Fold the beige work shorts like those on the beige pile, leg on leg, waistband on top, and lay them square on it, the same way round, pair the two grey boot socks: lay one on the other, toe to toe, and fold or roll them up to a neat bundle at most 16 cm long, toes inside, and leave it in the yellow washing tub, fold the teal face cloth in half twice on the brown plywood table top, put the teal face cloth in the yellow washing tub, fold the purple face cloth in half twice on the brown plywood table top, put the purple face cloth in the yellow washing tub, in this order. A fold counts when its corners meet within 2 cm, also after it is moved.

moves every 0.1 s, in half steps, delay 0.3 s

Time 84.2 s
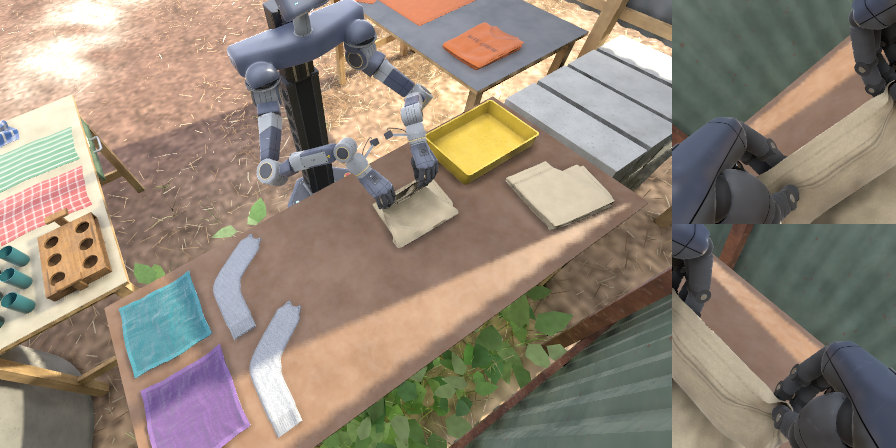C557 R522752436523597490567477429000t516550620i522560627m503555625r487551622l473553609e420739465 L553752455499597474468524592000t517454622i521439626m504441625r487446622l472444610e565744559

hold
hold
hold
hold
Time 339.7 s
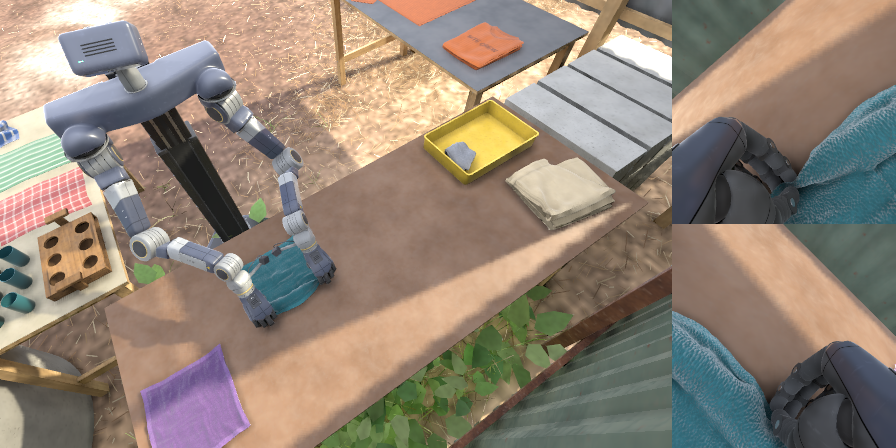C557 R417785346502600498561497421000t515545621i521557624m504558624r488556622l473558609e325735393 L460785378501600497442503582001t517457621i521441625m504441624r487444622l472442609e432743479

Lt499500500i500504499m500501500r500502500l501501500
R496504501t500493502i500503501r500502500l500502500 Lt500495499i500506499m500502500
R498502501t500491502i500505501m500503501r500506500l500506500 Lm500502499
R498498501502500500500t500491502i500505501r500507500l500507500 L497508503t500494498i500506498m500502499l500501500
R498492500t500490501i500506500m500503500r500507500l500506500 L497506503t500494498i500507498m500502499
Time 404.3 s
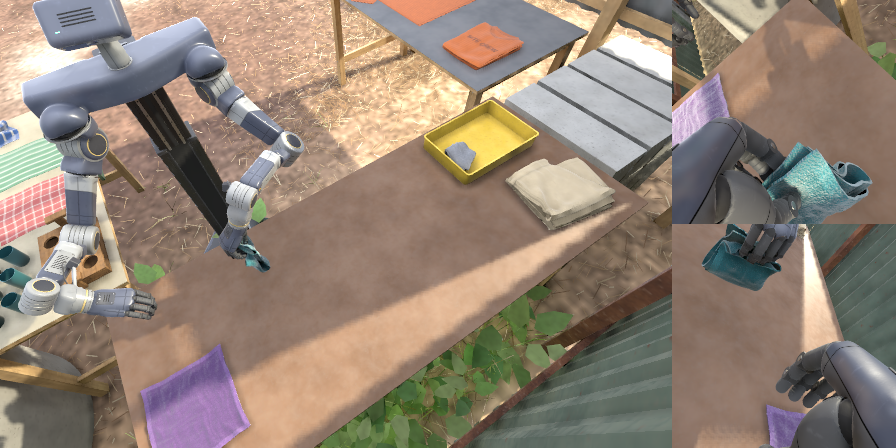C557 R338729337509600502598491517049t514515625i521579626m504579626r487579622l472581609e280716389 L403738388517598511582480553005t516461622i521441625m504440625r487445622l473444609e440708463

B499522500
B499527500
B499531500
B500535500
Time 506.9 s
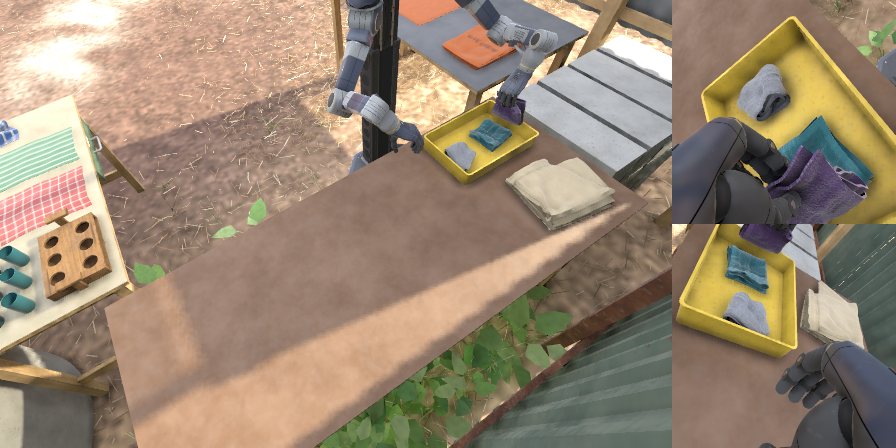C557 R541731476500600500598500520047t515516624i521578626m503578626r487579622l472580610e486717526 L654747547520597513581476553004t516460623i521441625m504441625r488446621l473445609e657717622

L498522500
L498522500
L498522502
L498520502
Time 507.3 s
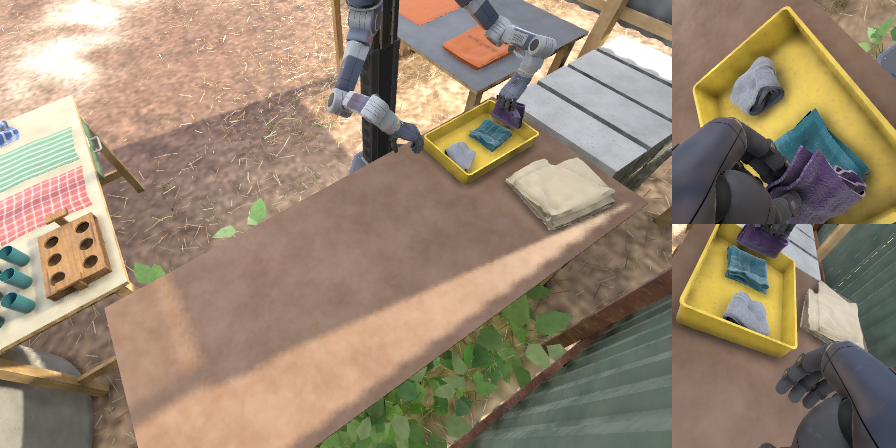C557 R541731476500600500598500520047t515516624i521578626m503578626r487579622l472580610e486717526 L655752547520597513581476553004t516460623i521441625m504441625r488446621l473445609e656718623

L498518500
L496516499
L490514498498500502500
L487512495
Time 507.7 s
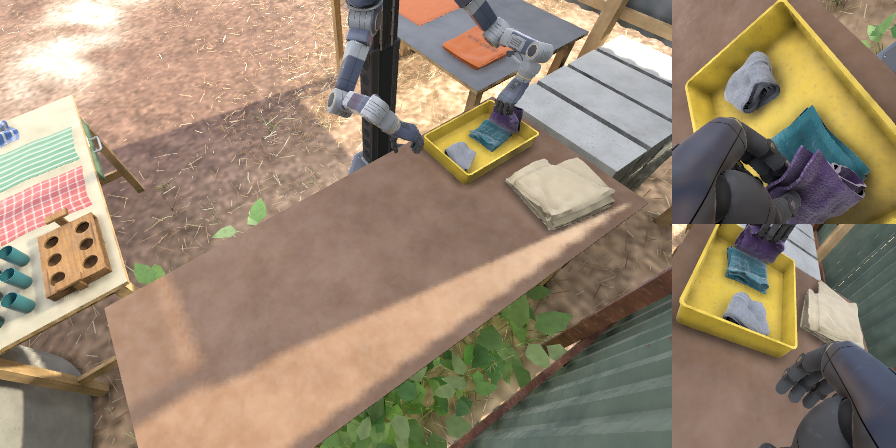C557 R541731476500600500598500520047t515516624i521578626m503578626r487579622l472580610e486717526 L654757547520597513581476553004t516460623i521441625m504441625r488446621l473445609e655720623

L485512493
L481512492
L481512492
L481512492500500502500
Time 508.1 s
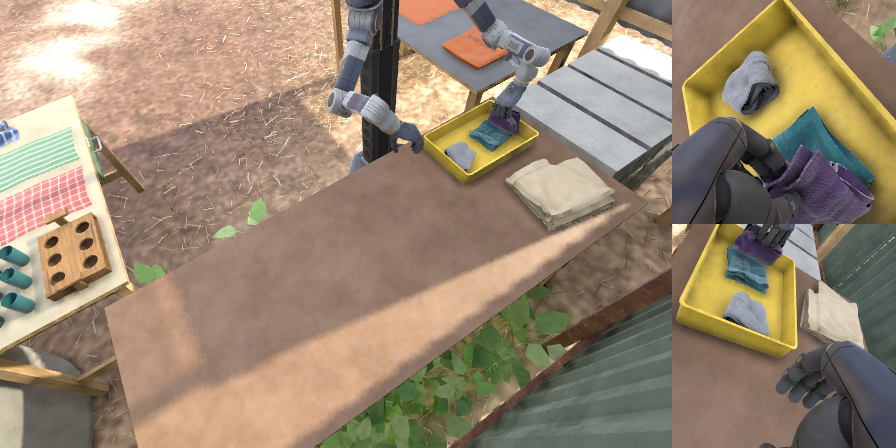C557 R541731476500600500598500520047t515516624i521578626m503578626r487579622l472580610e486717526 L652760545520597513581477553004t516460623i521441625m504441625r488446621l473445609e653721623

L483512492
L485510493498500502500
L485512494
L485514494
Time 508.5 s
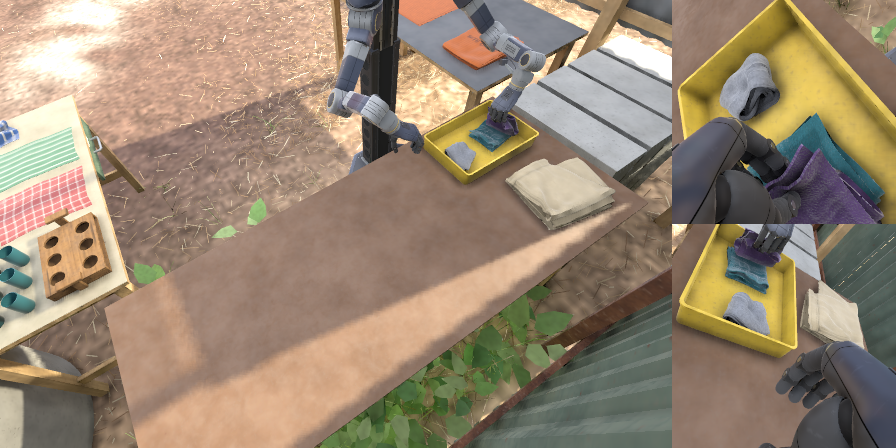C557 R541731476500600500598500520047t515516624i521578626m503578626r487579622l472580610e486717526 L648763543519597513582477553004t516460623i521441625m504441625r488446621l473445609e652723621

L485514493
L485512493
L487512493500500502500
L487512493
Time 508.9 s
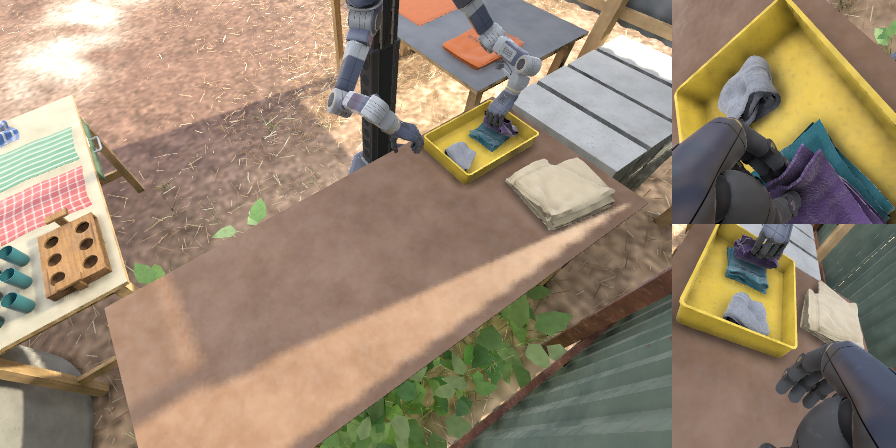C557 R541731476500600500598500520047t515516624i521578626m503578626r487579622l472580610e486717526 L645766541518598512582478553004t516460623i521441625m504441625r488446621l473445609e650724620

L489512495498500502500
L488514497
L490514498
L491512496
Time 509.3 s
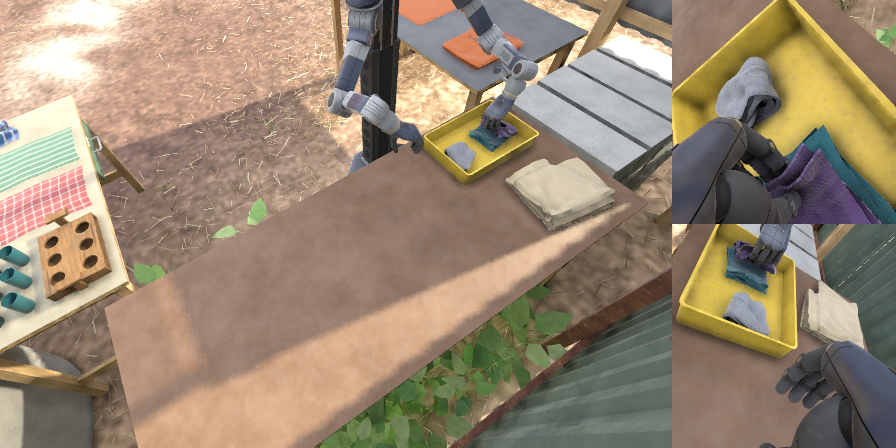C557 R541731476500600500598500520047t515516624i521578626m503578626r487579622l472580610e486717526 L642769539518598512582479553004t516460623i521441625m504441625r488446621l473445609e649724619

L493512496500500502500
L492512498
L494512499
L494510499498500500500
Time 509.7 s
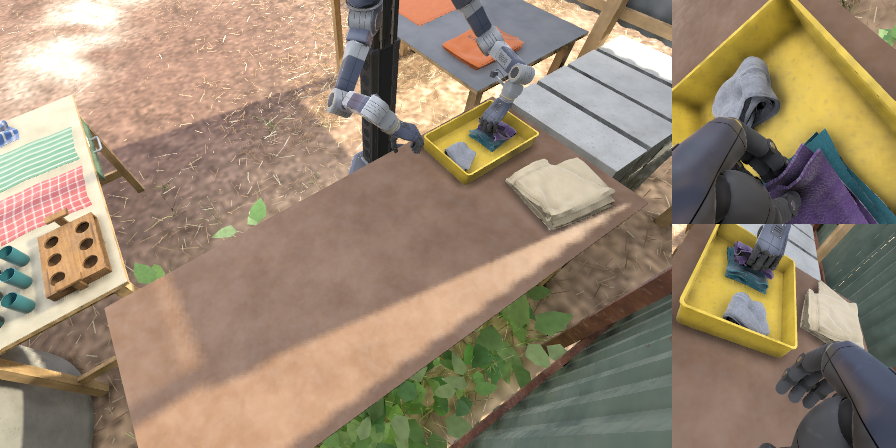C557 R541731476500600500598500520047t515516624i521578626m503578626r487579622l472580610e486717526 L640773538517598511582480553004t516460623i521441625m504441625r488446621l473445609e647725619

L496508499e504498499
L496506501
L500504502500500502500
L500502502
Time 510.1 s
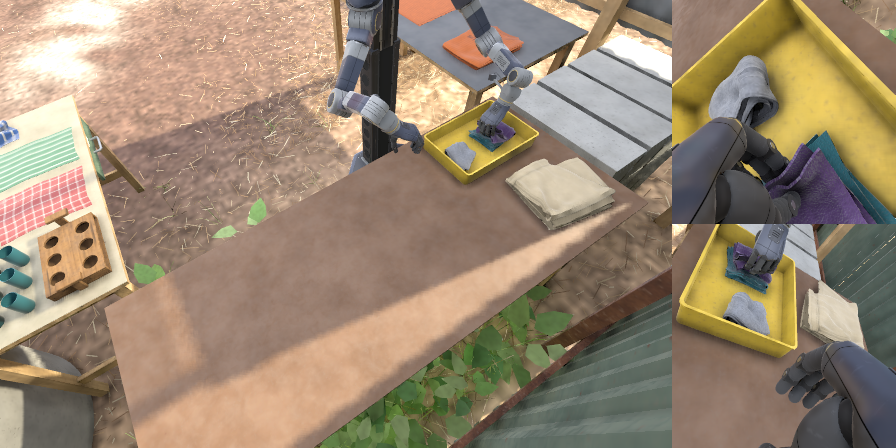C557 R541731476500600500598500520047t515516624i521578626m503578626r487579622l472580610e486717526 L639775537517598510582480554004t516460623i521441625m504441625r488446621l473445609e647726619

hold
hold
L496498501t501486494m500505498
L494498499498500502500t501492497i500507498m500503499r500498500l500497500
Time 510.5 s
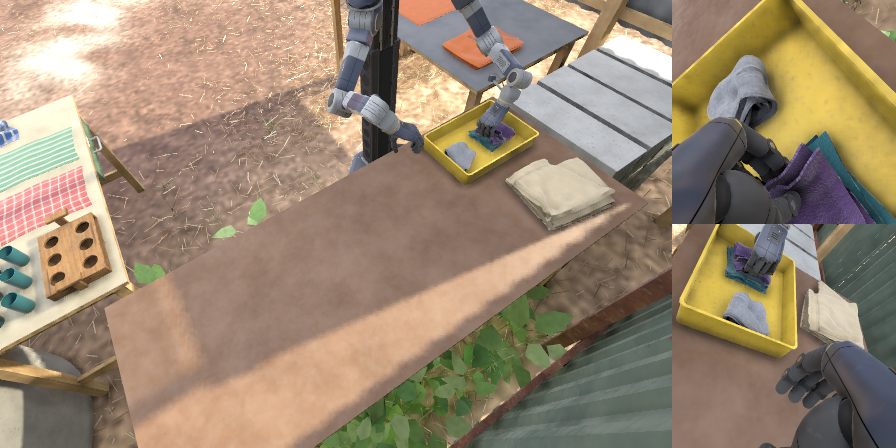C557 R541731476500600500598500520047t515516624i521578626m503578626r487579622l472580610e486717526 L638776537516598510582481553004t516460623i521441625m504441625r488446621l473445609e647726619

L492500498497500503500t500504501i500499500m500497500r499492501l499491500
L494500499497500503500t500509501i500496500m500496500r500491500l500494500
L494498499497500503500t499515502i500491500m500491500r500491500l500489500
L494498499497500503500t499509501i500495500m500496500r500496500l500495500
L494498499497500503500t500509500i500492500m500492500r500492500l500491500
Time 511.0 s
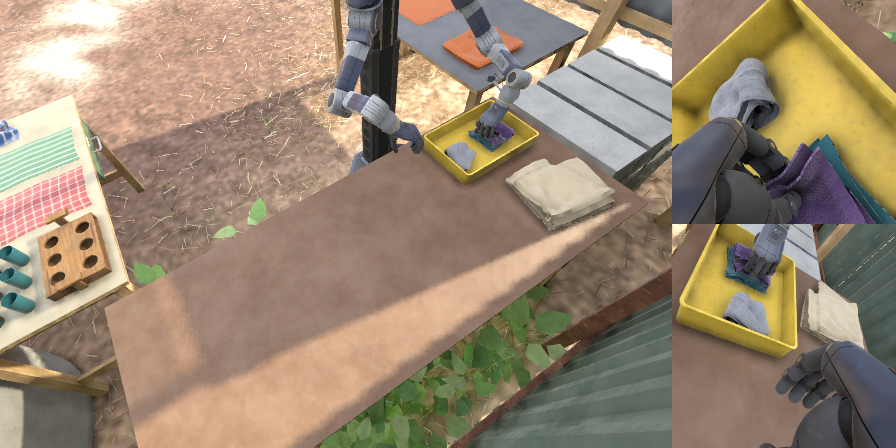C557 R541731476500600500598500520047t515516624i521578626m503578626r487579622l472580610e486717526 L637776536514599509583483554008t516462623i521440625m504440625r487441622l472439609e646726619

L494500499t500503500i500497500m500497500r500495500l500496500
L494500499497500503500t500506500i500494500m500493500r500492500l500492500
L494498499t500503500i500497500m500497500r500496500l500496500
L494498499497500503500t500506500i500494500m500494500r500494500l500494500
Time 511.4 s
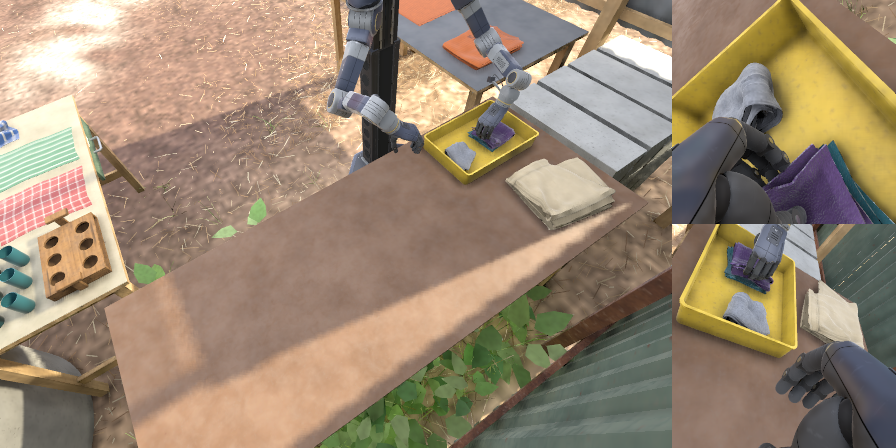C557 R541731476500600500598500520047t515516624i521578626m503578626r487579622l472580610e486717526 L636776535512599507583486554026t515474624i521433625m504433625r487434622l472431609e646727619

L493498496497500503500t500503500i500497500m500497500r500497500l500497500
L494500499499500504500t500506500i500494500m500494500r500494500l500494500
L494500499499500504500t500504500i500497500m500497500r500497500l500497500
L494498499497500503500t500507500i500494500m500494500r500494500l500494500
